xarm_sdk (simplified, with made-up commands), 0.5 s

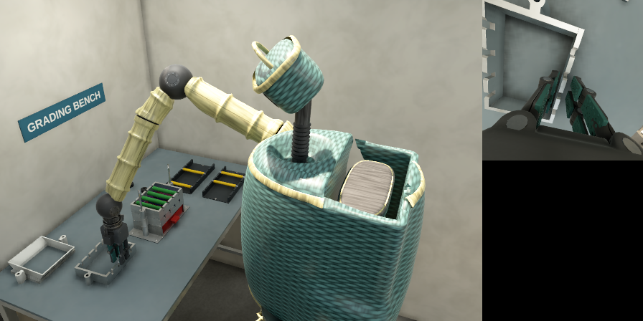R 684 80 53, 0 0 -100, -99 -10 0, 24. Base. Camera -201 869 1084, 38 -78 -50, -90 -43 -1
arm.set_servo_cartesian([684.2, 79.7, 52.6, -179.9, 0.1, -84.1])
arm.set_gripper_position(182)
base.move(0.0, 0.0, 0.0)

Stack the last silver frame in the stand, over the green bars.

arm.set_servo_cartesian([682.9, 79.9, 23.3, -179.9, -0.3, -84.1])
arm.set_gripper_position(0)
